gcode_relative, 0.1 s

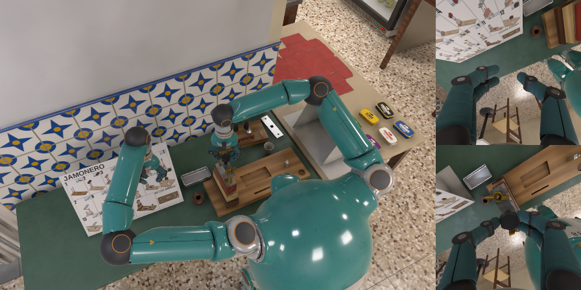R 349 124 321, -2 -3 -100, -42 -90 4, 27, tips 0 -22 145, 12 22 146, -12 23 146. L 358 402 343, 0 0 -100, -47 -88 0, 30, tips 0 24 145, 12 -23 147, -12 -23 147. Base. Camera -244 409 1336, 53 -23 -82, -41 -91 -1

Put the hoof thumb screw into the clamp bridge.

T1 G91 G1 X0.5 Y-0.3 Z0.1 A0.1 B0.1 C-12.4 S12.4
T2 G91 G1 X0.0 Y0.0 Z0.0 A0.0 B0.0 C0.0 S29.5
